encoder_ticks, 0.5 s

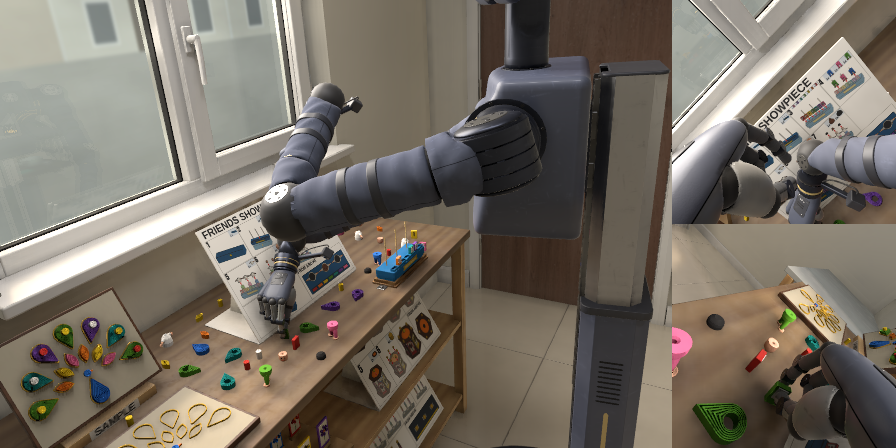R joints 52 -1 -56 29 96 -62 -91, 575 57 760, -1 21 -98, -9 97 21, 0, tips 18 54 118, 21 70 126, 6 36 72, -9 33 68, -20 34 62. L joints 74 13 -64 105 46 -96 54, 517 -50 1088, 0 0 -100, -93 38 0, 0, tips 16 -45 122, 21 -77 126, 5 -36 72, -9 -33 68, -19 -33 63. Torso joints 735. Base. Camera -26 992 1443, 39 -84 -36, -92 -38 -10
2641,2032,1412,2376,3137,1343,1009,0,18,54,118,21,70,126,6,36,72,-9,33,68,-20,34,62,2887,2198,1325,3242,2577,959,2664,0,16,-45,122,21,-77,126,5,-36,72,-9,-33,68,-19,-33,63,735,0,0,2048

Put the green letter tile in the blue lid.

2614,2222,1344,2762,2982,1418,1433,0,20,61,114,20,61,124,6,36,73,-10,33,67,-19,35,62,2887,2198,1326,3243,2577,959,2665,0,17,-45,122,21,-77,125,5,-36,73,-9,-33,67,-19,-33,63,735,0,0,2048
